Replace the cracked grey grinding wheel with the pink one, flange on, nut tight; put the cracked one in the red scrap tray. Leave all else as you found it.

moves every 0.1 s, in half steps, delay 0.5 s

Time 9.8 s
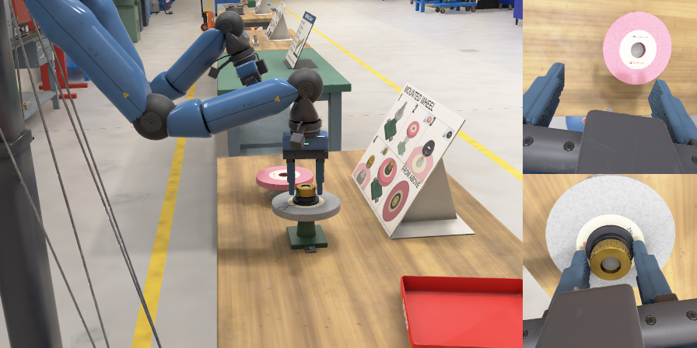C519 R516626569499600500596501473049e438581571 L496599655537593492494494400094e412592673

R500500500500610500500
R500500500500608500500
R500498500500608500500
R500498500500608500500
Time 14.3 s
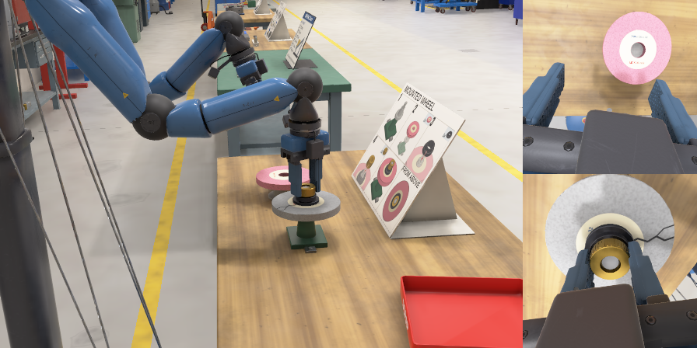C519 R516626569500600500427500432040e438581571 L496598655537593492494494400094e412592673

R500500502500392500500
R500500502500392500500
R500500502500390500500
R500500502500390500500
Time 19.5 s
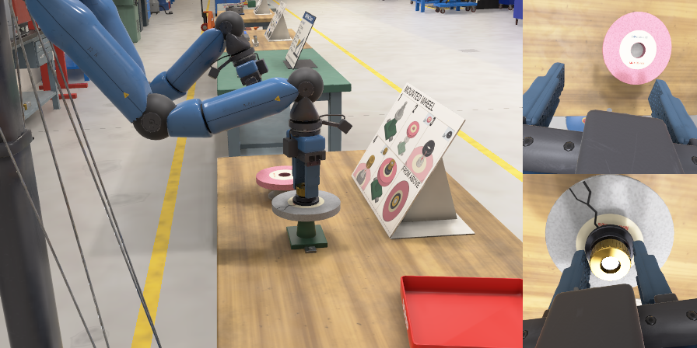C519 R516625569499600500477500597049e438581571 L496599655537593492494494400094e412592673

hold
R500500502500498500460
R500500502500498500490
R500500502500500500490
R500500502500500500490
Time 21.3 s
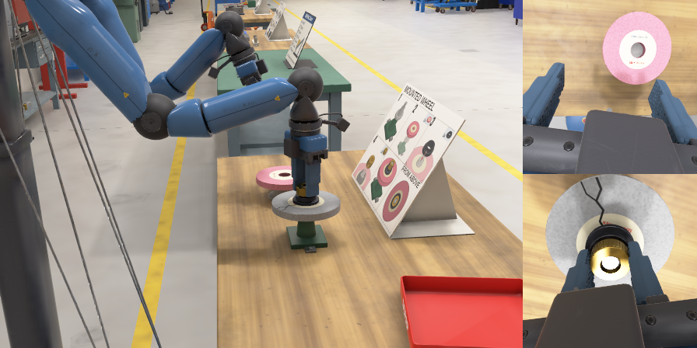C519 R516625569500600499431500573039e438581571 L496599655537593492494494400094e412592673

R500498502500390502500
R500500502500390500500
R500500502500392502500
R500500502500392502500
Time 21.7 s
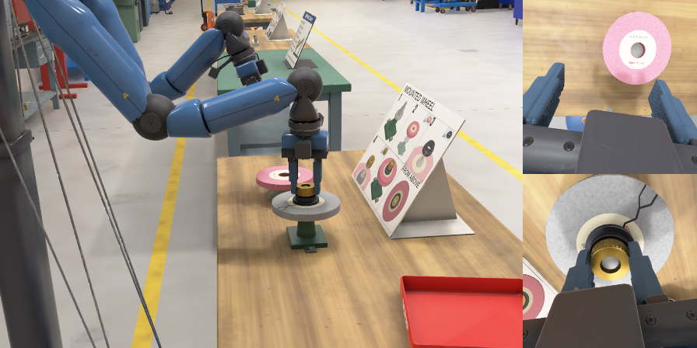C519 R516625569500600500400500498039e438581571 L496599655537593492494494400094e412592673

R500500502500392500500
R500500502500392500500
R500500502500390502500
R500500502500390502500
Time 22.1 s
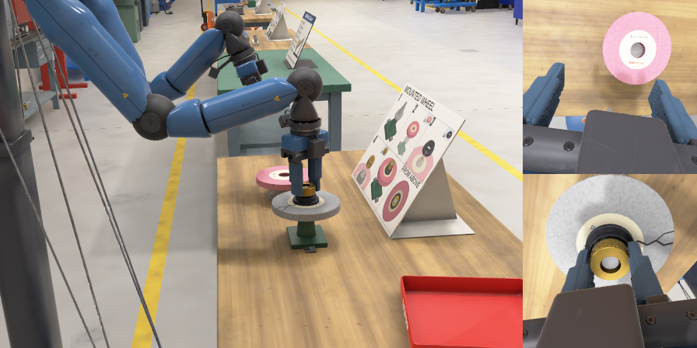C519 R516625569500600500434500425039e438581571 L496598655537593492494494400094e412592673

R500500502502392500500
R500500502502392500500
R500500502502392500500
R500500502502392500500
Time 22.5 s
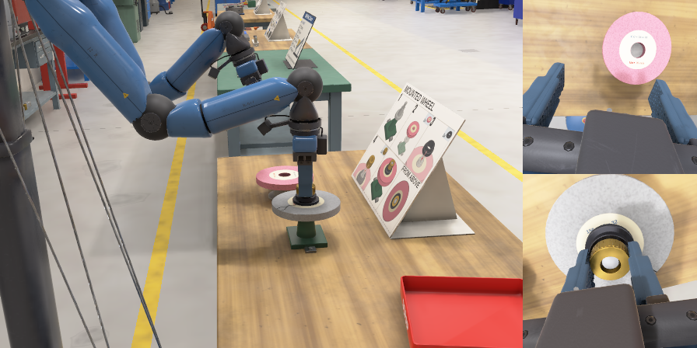C519 R516625569500600500512500401039e438581571 L496599655537593492494494400094e412592673

R500500502500390500500
R500500502500390502500
R500500502500392502500
R500500502502392500500
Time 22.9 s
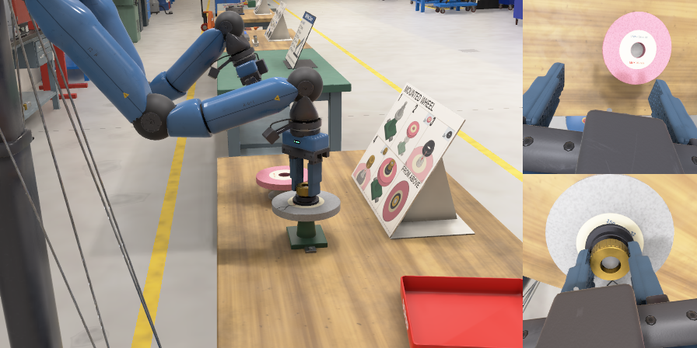C519 R516625569500600500581500442039e438581571 L496599655537593492494494400094e412592673

R500500502502390502500
R500500502500392500500
R500500502500392500500
R500500502500398500510
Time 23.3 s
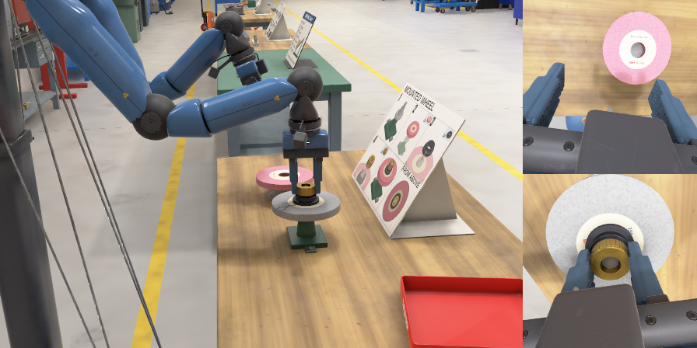C519 R516625569500600500598500521039e438581571 L496598655537593492494494400094e412592673

R500500502500438500500
R500500502500478500500
hold
hold
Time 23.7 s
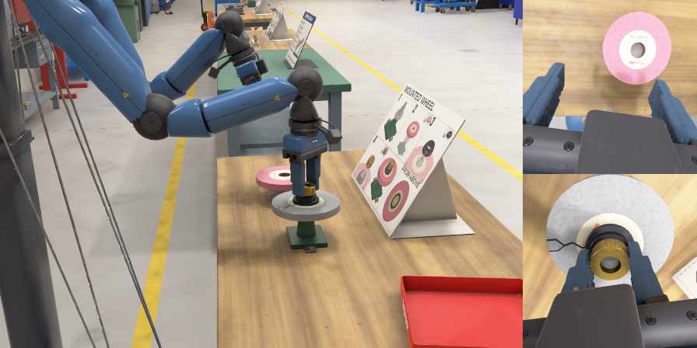C519 R516625569500600500550500587039e438581571 L496598655537593492494494400094e412592673

hold
R498498498500510500500
R498498498500548500500
R500500500500588500500
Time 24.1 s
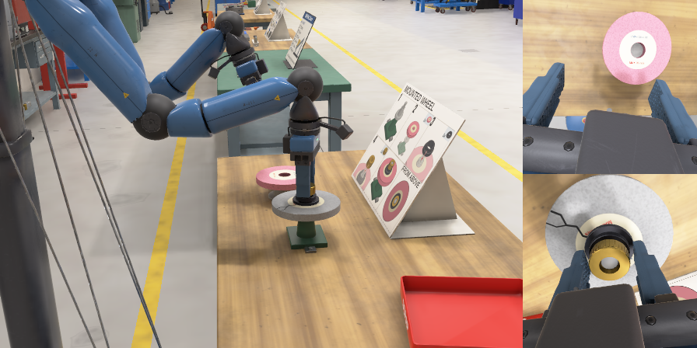C519 R516625570500600500523500597049e438581571 L496599655537593492494494400094e412592673

R500500500500604500500
R500498500500608500500
R500498500500608500500
R500500500500608500500
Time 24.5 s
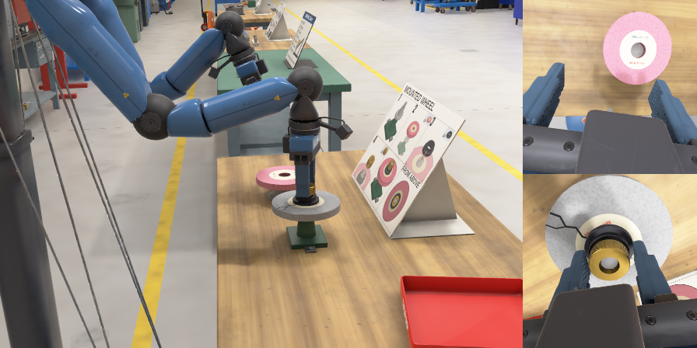C519 R516625569500600500539500592049e438581571 L496599655537593492494494400094e412592673

R500500500500608500500
R500500500500610500500
R500500500498608500500
R498498500498608502500
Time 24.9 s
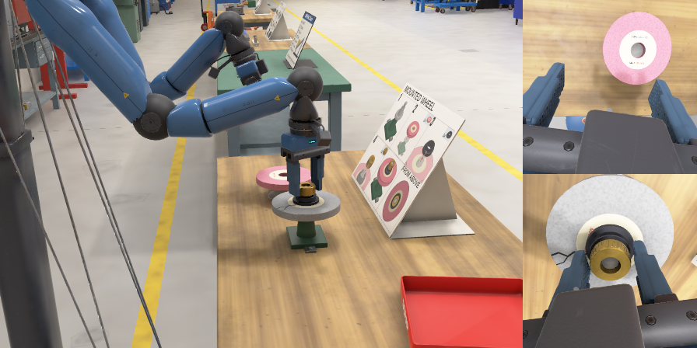C519 R516625569500600500594500535049e438581571 L496599655537593492494494400094e412592673

R498498500500608500500
R500500500500608500500
R500500500500608500500
R500498500500610500500
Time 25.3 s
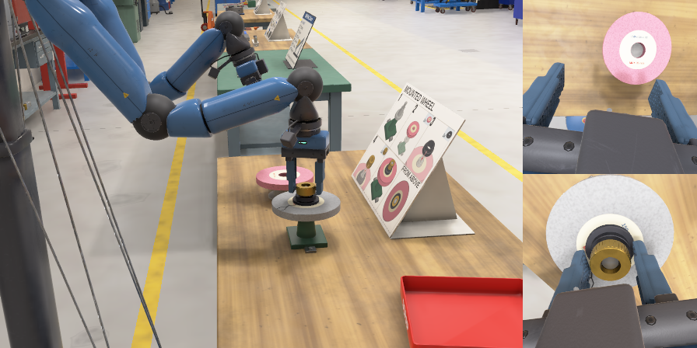C519 R516625569500600500589500454049e438581571 L496599655537593492494494400094e412592673

R498500500500610500500
R500500500500608500500
R500500500500608500500
R500498500500608500500
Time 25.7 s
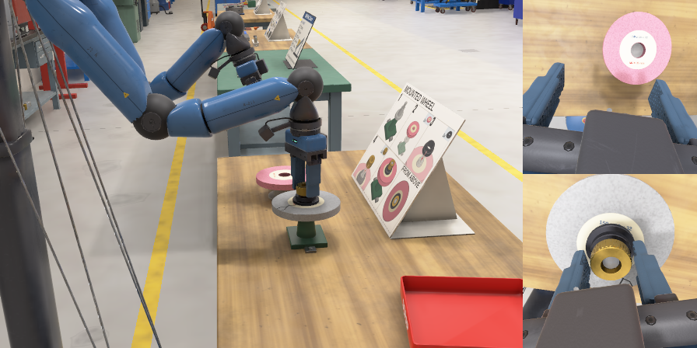C519 R516625569499600500536500407049e438581571 L496599655537593492494494400094e412592673

R498500500500608500500
R500500500498608500500
R500500500498610500500
R500498502500610500500
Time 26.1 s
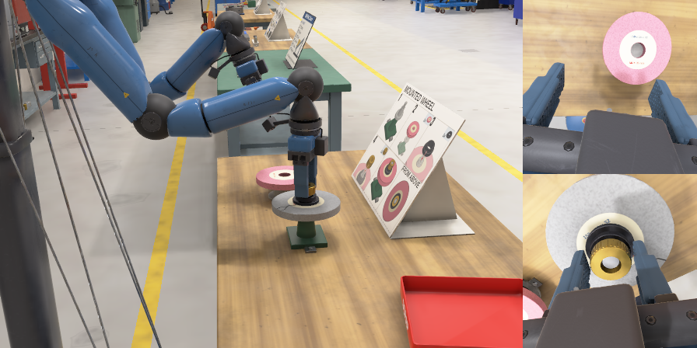C519 R516625569499600500446500416049e438581571 L496599655537593492494494400094e412592673

R498498500500608500500
R500498500500608500500
R500500500500608500500
R500500500498608500500
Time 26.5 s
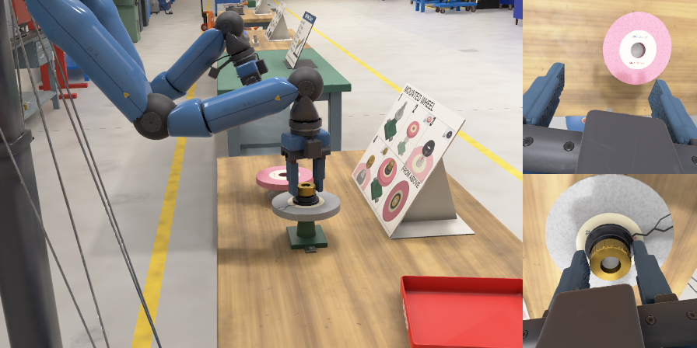C519 R516625569499600500401499484049e438581571 L496599655537593492494494400094e412592673

R498500500498610500500
R498500500500600500500
R500500500500562500500
hold
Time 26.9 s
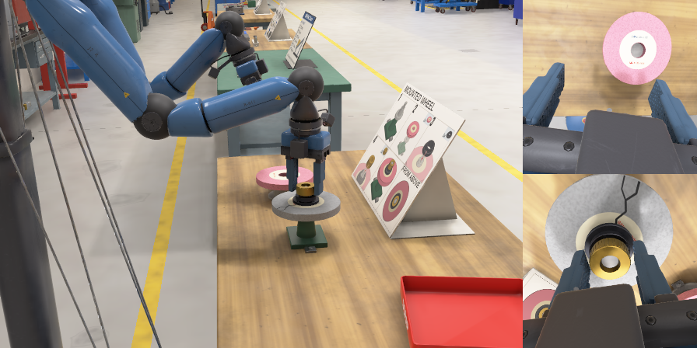C519 R516625569499600500422499562049e438581571 L496599655537593492494494400094e412592673

hold
R500498500500500500460
R498498500500500500460
R498500500500500500460
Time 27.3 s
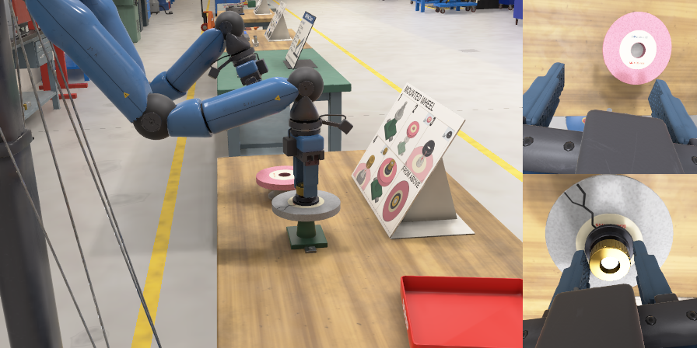C519 R516625569499600500479500598049e438581571 L496599655537593492494494400094e412592673

hold
R500500502500500500460
hold
hold
hold
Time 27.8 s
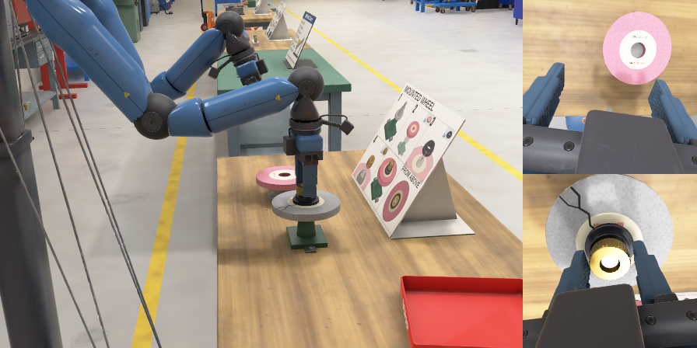C519 R516625569499600500480500598042e438581571 L496599655537593492494494400094e412592673

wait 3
R500500502500454500500
R500500502500406500500
R500500502502392500500
R500500502502392500500
R500500502502390500500
R500500502502390500500
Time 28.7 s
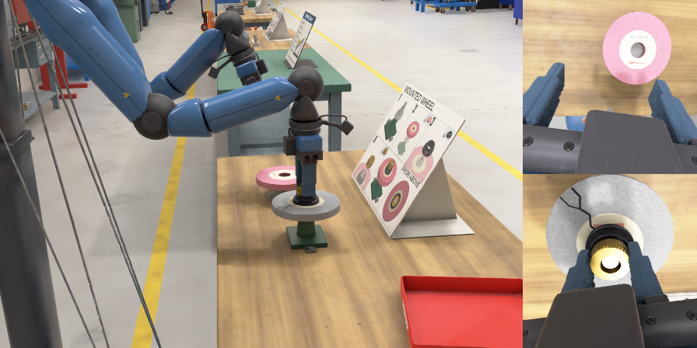C519 R516625569499600500476500597039e438581571 L496599655537593492494494400094e412592673

R500500502502392500500
R500500502502392500500
R500500502502390502500
R500500502502390502500
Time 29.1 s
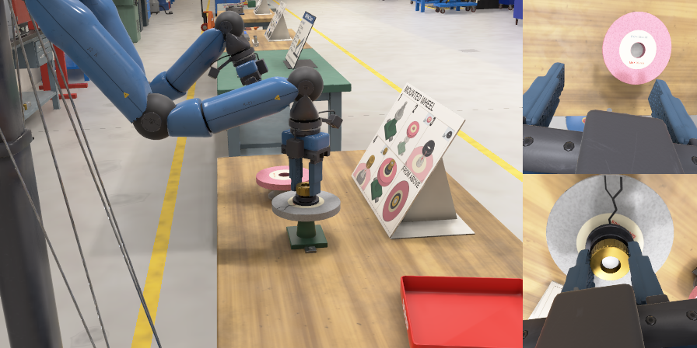C519 R516625569499600499418500558039e438581571 L496599655537593492494494400094e412592673

R500500502502392502500
R500500502502392502500
R500500502500392502500
R500500502500392502500
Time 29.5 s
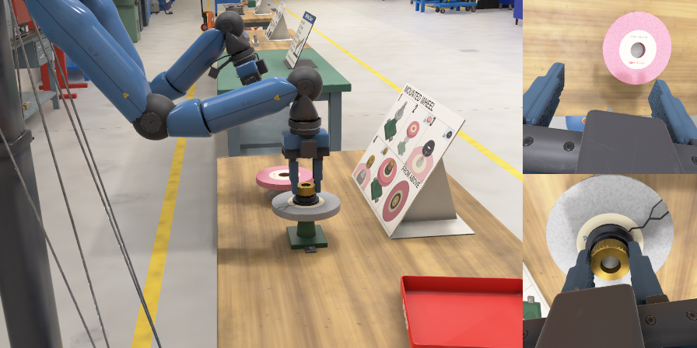C519 R516625569500600499405500468039e438581571 L496598655537593492494494400094e412592673

R500500502500390502500
R500500502500390502500
R500500502500392502500
R500500502500392502500
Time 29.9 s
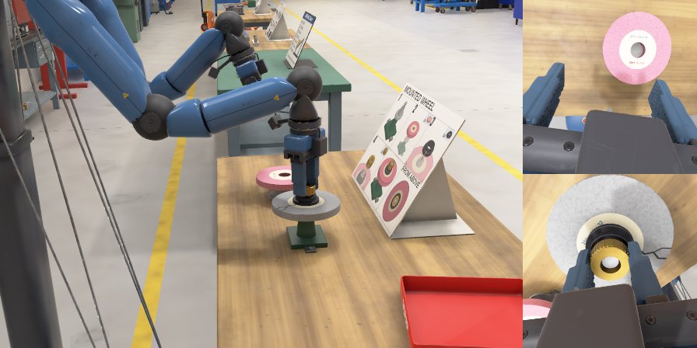C519 R516625569500600500461500408039e438581571 L496598655537593492494494400094e412592673

R500500502500392502500
R500500502500390500500
R500500502500390500500
R500500502500392500500
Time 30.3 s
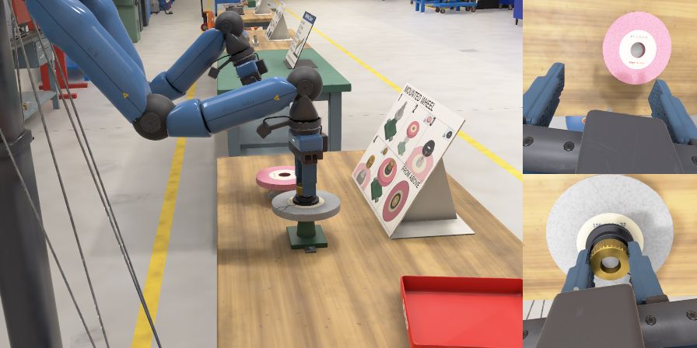C519 R516625569500600500542500409039e438581571 L496598655537593492494494400094e412592673

R500500502500392500500
R500500502500392500500
R500500502500390500500
R500500502500390500500
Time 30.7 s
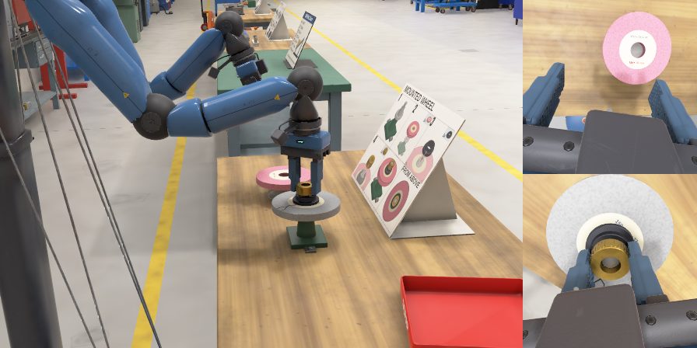C519 R516625569500600500592500460039e438581571 L496598655537593492494494400094e412592673

R500500502500392502500
R500500502500400502510
R500500502500438502500
R500500502500478502500
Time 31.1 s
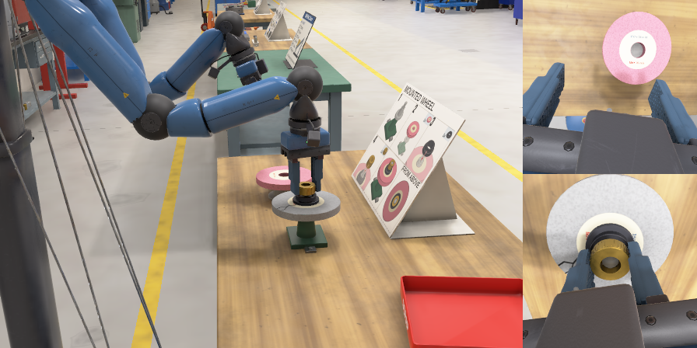C519 R516625569500600500587500550039e438581571 L496598655537593492494494400094e412592673

R500498500
R500498498500508500500
R500498498500544500500
R498500500500582500500
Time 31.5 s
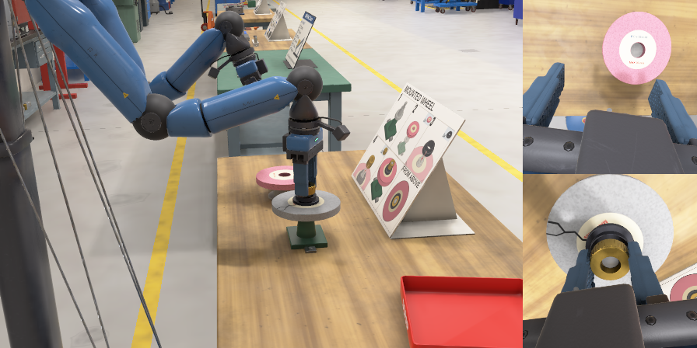C519 R516625569500600500533500594039e438581571 L496598655537593492494494400094e412592673

R498500500500598500500
R500500500500600500500
R500498500498600500500
R500498500498602500500
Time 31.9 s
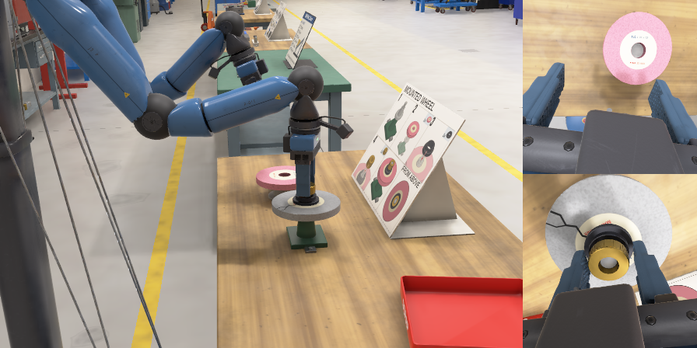C519 R517625569499600500531500595049e438581571 L497599655537593492494494400094e412592673

R500500500500602500500
R500500500500602500500
R498500500500600500500
R498500500500600500500
